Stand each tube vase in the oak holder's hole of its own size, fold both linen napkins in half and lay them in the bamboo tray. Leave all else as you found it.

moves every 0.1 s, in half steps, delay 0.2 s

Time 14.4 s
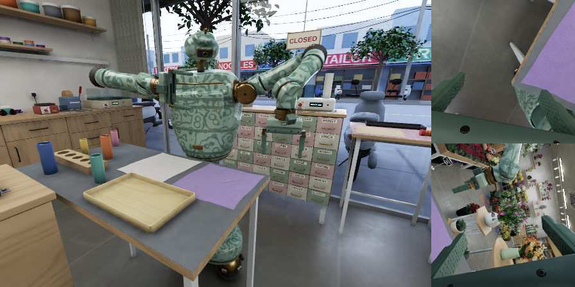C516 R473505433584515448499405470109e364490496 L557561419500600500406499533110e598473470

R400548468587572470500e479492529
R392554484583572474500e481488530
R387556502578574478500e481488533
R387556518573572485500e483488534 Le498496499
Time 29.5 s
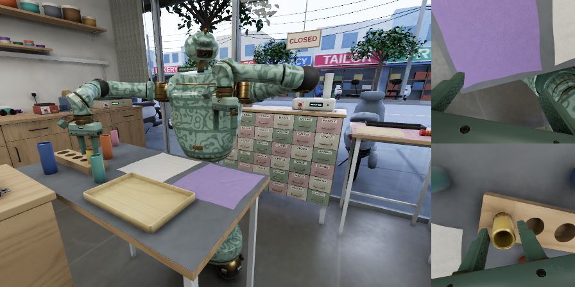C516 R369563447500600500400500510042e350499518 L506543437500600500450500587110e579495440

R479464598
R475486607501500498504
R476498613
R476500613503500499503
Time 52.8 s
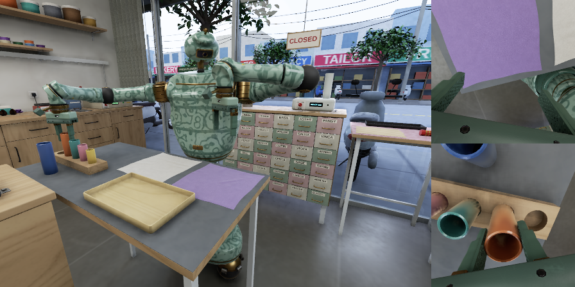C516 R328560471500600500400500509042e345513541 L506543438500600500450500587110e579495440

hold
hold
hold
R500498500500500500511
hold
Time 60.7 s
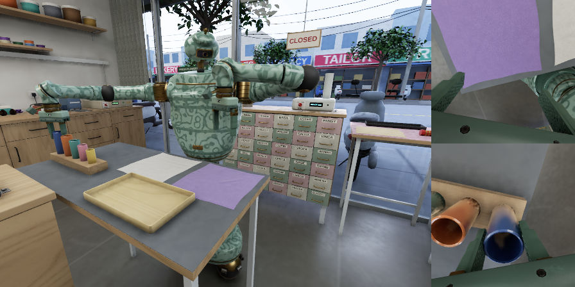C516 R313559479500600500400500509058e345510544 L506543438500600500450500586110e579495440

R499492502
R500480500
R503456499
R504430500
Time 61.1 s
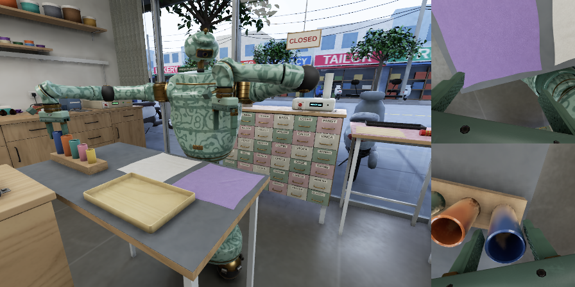C516 R313558479500600500400500509058e345510544 L506543438500600500450500586110e579495440

R527428498500492500497
R564450496500480500500
R596476494500470500497 L499500502500502500497
R610492494501466498500 L492502502500506500500
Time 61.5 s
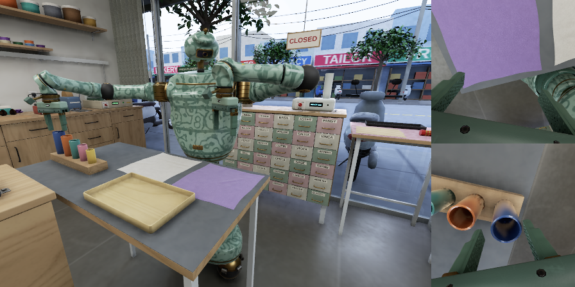C516 R317546479499600500400499505055e345507545 L506543438500600500450500586110e579495440

R613500493501464498497 L482506503500514500492
R613502493501464498500 L469510504500522500500
R613502493501464498500 L459514505500530500490
R615500494502464497500 L452516505500534500500
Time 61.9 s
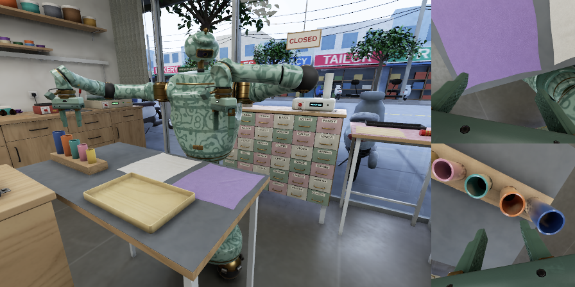C516 R339544477499600500402499481049e345507548 L504544438500600500456500590100e575495437

R615500494500464496495 L449518506499536502491
R615500494499464497500 L449518506499536502500
R615500494501464498497 L449518506499538502490
R616500493501464498500 L449518506499538502500
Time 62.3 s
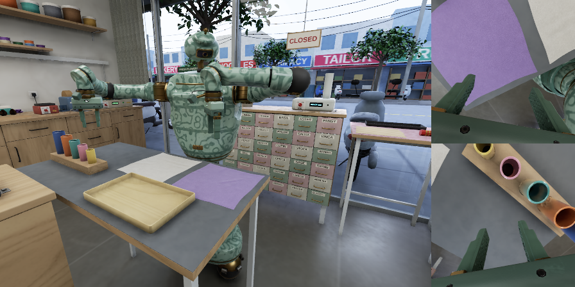C516 R362544476499600500410499457044e345506543 L494548439500600500479500598081e565498432

R616502493501464498497 L449518506499538502491
R616502493499464497500 L450518504500536500500
R615500494499464497497 L450518504500536500490
R616500493501464498500 L449518506499536502500
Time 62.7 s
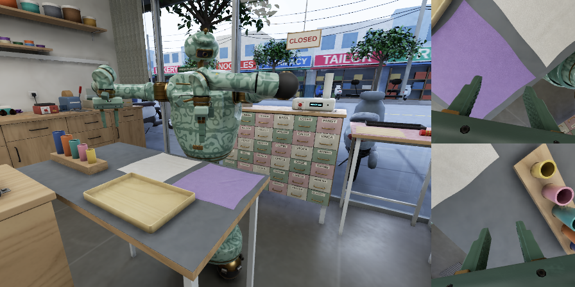C516 R385544475499600500424499436038e346505530 L483552440500600500507500600062e553502428

R606514493501468498500 L447518505499538502491
R589538497501474498500 L449518506499538502500
R559564500499482497500 L452522505499536502492
R529582499499490497500 L455528505499532502500
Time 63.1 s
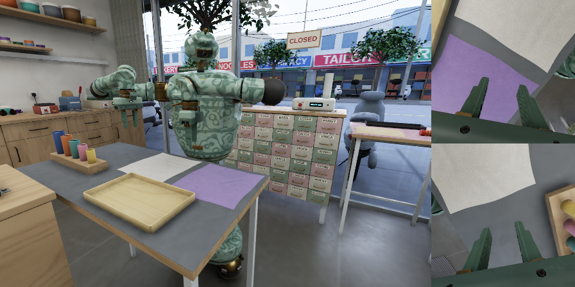C516 R407546473498600500441499419035e351505513 L472556441500600500533500594043e542507426

R509578501 L465532504500524500500e466542502
R503556502 L481530504500514500500
R502530504 L493522503
hold
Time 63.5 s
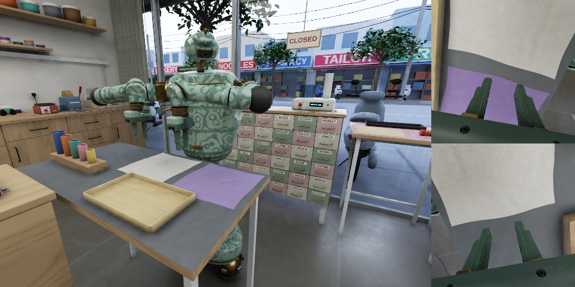C516 R412561473499600500446500416035e352516511 L464562441501600500552499586035e534515427

R500502500
hold
hold
hold
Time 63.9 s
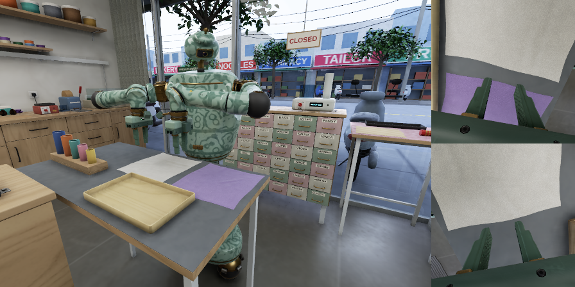C516 R413564473500600500446500416035e352517512 L463564442500600500553500585035e534516427

hold
hold
L502498501
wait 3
R502512504 L498512503
R504526505 L493528507500502500500
R506552506 L487554513
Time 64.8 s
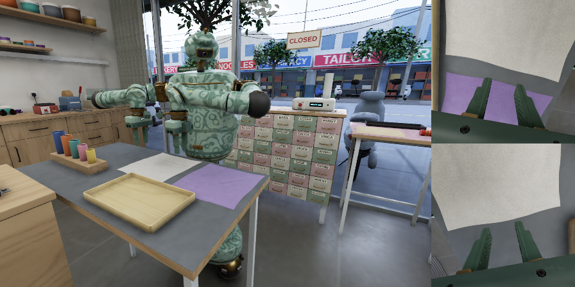C516 R413564473500600500446500416035e352517512 L463564442500600500553500585035e534516427

R507572507 L483572520500502500500
R507578507e509562513 L483580520500502500500
R506572506 L489574514
R504554505 L493554507499502502500
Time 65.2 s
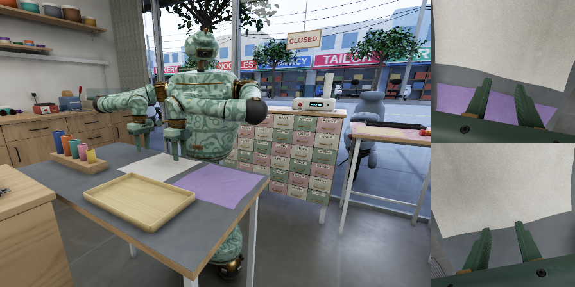C516 R414576474499600500446500416035e354527513 L461576444501600500554499584035e531526429

R502534504 L498536503
R499516502
R499510502500500500490 L501508503500500500491
L502508501
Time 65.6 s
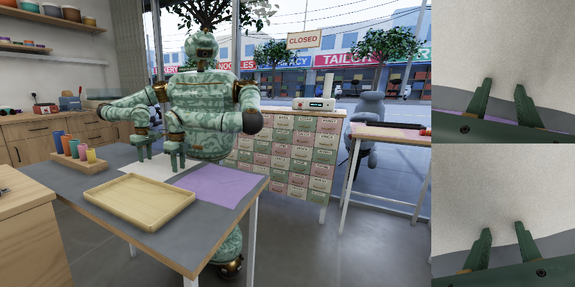C516 R414585474500600500446500416034e355532515 L459586446500600500555501584034e530532430

R498510496499502502490 L503508499500500500490
R498510496499502502490 L502508497500500500490e503512502
R499510494499500502490 L502508497500500500490e503512502
R499510494 L503508495500500500491
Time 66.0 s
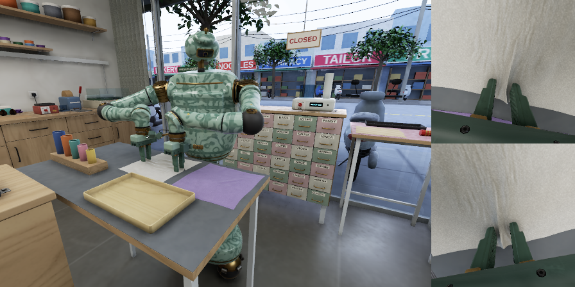C516 R415585475500600500445501416018e355532515 L459586446500600500555500584018e531532431

R499510494499500502494
R499508494 L503506495500500500497
R499506494 L503504495501500498495
R497502493 L502500494
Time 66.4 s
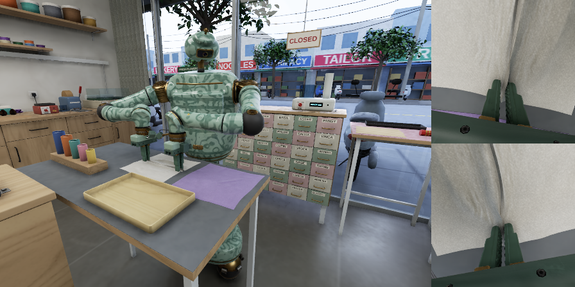C516 R415585475500600500446500416005e355532514 L460586446500600500555500584006e531533431

R497498493 L500496493
hold
R500498500500500500495
hold
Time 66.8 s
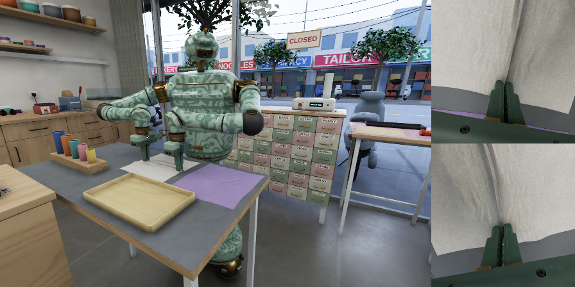C516 R415585474500600500446500416003e355532514 L460586445501600500555499584002e531532430

hold
hold
hold
hold
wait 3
